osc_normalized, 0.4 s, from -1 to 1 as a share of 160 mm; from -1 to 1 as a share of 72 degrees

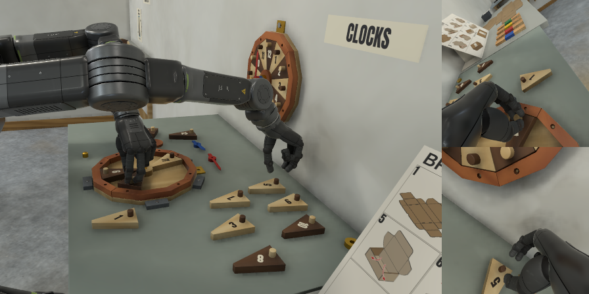R 728 -251 66, 0 0 -100, 100 1 0, 30, tips 15 24 125, 24 69 126, 7 70 125, -10 40 66, -21 39 59. L 369 -181 53, -5 -1 -100, -25 97 0, 3, tips 15 -38 124, 24 -54 125, 6 -58 125, -10 -43 56, -22 -41 51. Base. Camera 276 -943 455, 36 85 -39, 93 -36 5

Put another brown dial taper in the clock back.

[0.000, 0.000, 0.000, 0.000, 0.000, 0.000, 0.38, 0.000, 0.000, 0.000, 0.000, 0.000, 0.000, 0.000, 0.000, 0.000, 0.000, 0.000, 0.000, 0.000, 0.000, 0.000, -0.009, -0.005, -0.049, 0.025, -0.016, 0.000, 1.00, 0.000, 0.000, 0.000, 0.000, 0.000, 0.000, 0.000, 0.000, 0.000, 0.000, 0.000, 0.000, 0.000, 0.000, 0.000, 0.000, 0.000, 0.000]
